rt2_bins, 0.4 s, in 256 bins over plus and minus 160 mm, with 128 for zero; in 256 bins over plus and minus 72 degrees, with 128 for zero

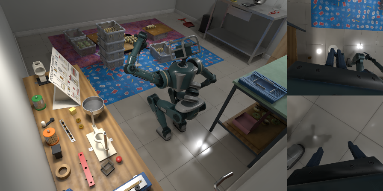R 171 -343 175, 34 37 -87, 74 -67 0, 80. L 344 282 925, 33 -8 -94, -19 -98 1, 9. Base. Camera -900 1138 1790, 58 -45 -68, -55 -83 8

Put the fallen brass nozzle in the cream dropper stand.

0 128 128 128 128 128 128 69 128 128 128 128 128 128 254 128 134 132
